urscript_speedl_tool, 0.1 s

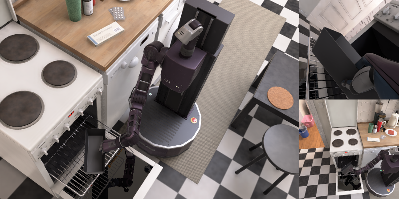R -66 1541 601, -37 93 0, -89 -35 -27, 0, tips 13 32 104, 18 42 105, 4 40 103, -10 38 102, -23 39 91. Camera 1801, 11 84 53, 99 -12 0

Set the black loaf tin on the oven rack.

speedl(in_tool([-0.114, 0.179, 0.116, 0.03, -0.17, 0.68]), a=5)
rq_move(255)
set_thumb([0.000, 0.000, 0.000])
set_index([0.000, 0.000, 0.000])
set_middle([0.000, 0.000, 0.000])
set_ring([0.000, 0.000, 0.000])
set_little([0.000, 0.000, 0.000])
